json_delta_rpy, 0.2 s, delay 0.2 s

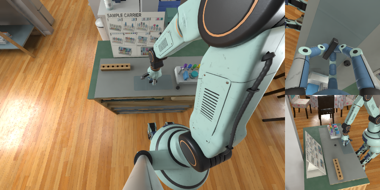R 376 115 885, 0 -1 -100, 100 -1 0, 10, tips 0 -19 146, 9 5 144, -8 5 144. Base. Camera 29 208 1493, 36 -2 -93, -4 -100 0

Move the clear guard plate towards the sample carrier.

{"arm": {"position": {"x": 0.0, "y": 0.0, "z": -1.2}, "grip": 0.00}}
